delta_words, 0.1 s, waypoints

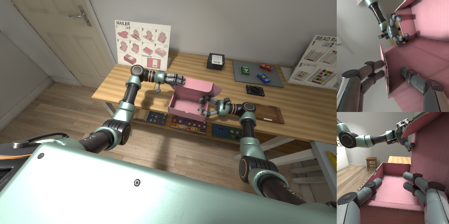R 189 543 396, -97 8 23, 22 -10 97, 42, tips 0 -31 145, 12 28 147, -12 29 146. L 71 450 480, 98 17 -9, -10 86 50, 30, tips 0 23 145, 12 -25 147, -12 -24 147. Base. Head 13 57. Camera 619, 0 84 54, 100 0 0

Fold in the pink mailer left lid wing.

R right 2 down 6 near 1 tipaway 1 tipleft 1 open 2t500499499i500500500m500498500 L right 2 down 5 away 2 tipaway 0 close 7t500497499i500506499m500507498 B501500500
